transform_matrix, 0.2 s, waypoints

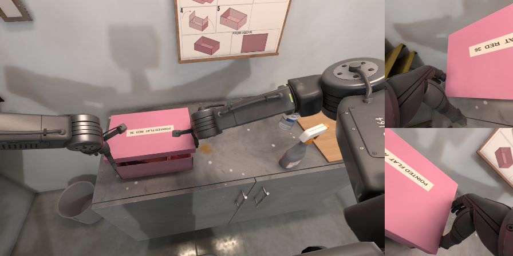R 518 -83 961, 0 5 -100, 100 -10 0, 67, tips 8 0 104, 16 81 104, 3 77 105, -11 77 102, -24 79 90. L 469 207 971, -17 -12 -98, -81 -55 20, 81, tips 12 11 103, 17 -82 106, 4 -90 105, -11 -90 102, -24 -88 86. Base. Head -9 49. Camera 131 -12 1469, 64 -11 -76, -16 -99 0
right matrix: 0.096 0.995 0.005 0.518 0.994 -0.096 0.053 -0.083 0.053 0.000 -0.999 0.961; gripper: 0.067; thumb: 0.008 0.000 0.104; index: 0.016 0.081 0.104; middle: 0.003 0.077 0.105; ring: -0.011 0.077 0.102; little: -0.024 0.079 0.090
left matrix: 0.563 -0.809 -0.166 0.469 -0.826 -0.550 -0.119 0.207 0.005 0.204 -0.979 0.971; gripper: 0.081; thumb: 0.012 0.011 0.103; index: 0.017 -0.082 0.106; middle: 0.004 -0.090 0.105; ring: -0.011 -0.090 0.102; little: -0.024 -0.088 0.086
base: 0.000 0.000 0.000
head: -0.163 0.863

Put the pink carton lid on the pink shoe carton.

right matrix: 0.098 0.995 -0.031 0.521 0.995 -0.097 0.032 -0.078 0.028 -0.034 -0.999 0.961; gripper: 0.052; thumb: 0.013 0.003 0.105; index: 0.018 0.076 0.105; ring: -0.011 0.077 0.103
left matrix: 0.548 -0.811 -0.203 0.474 -0.836 -0.531 -0.137 0.209 0.003 0.245 -0.970 0.969; thumb: 0.012 0.010 0.103; index: 0.021 -0.076 0.107; middle: 0.004 -0.089 0.105
base: 0.000 0.001 0.000
head: -0.172 0.862
